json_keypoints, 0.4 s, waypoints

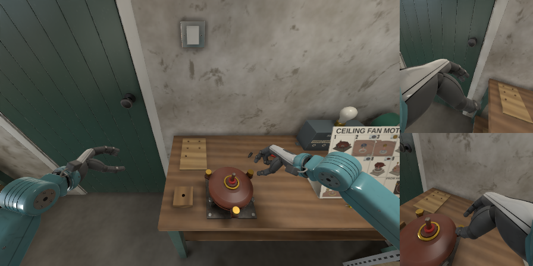R 453 -210 175, 8 48 -87, 100 -4 7, 20, tips 15 22 125, 15 72 126, 6 43 74. L 461 285 201, 44 -63 -64, -82 -57 0, 69, tips 15 -5 124, 24 -89 126, 6 -88 125. Base. Head 0 43. Camera 137 0 631, 73 0 -68, 0 -100 0
{"right": {"points": [443.0, -267.4, 279.8, 432.8, -208.7, 173.7, 472.9, -210.5, 176.5], "thumb": [15.1, 22.4, 124.8], "index": [15.3, 71.8, 125.8], "middle": [5.9, 43.5, 74.2]}, "left": {"points": [408.4, 361.2, 277.2, 424.9, 260.1, 200.7, 497.6, 310.7, 200.8], "thumb": [15.0, -5.0, 124.2], "index": [24.1, -88.7, 125.8], "middle": [6.1, -88.3, 125.1]}, "base": [0.0, 0.0, 0.000], "head": [-0.002, 0.750]}

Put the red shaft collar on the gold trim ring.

{"right": {"points": [429.0, -309.1, 280.5, 438.0, -233.5, 185.6, 476.0, -245.3, 188.2], "thumb": [15.3, 22.2, 124.8], "index": [15.1, 71.8, 125.7], "middle": [5.7, 43.9, 74.3]}, "left": {"points": [408.6, 361.4, 277.3, 425.2, 260.3, 200.7, 497.9, 311.0, 200.8], "thumb": [15.1, -4.3, 124.2], "index": [24.0, -88.4, 125.8], "middle": [6.1, -88.5, 125.1]}, "base": [0.0, 0.1, 0.000], "head": [-0.003, 0.748]}
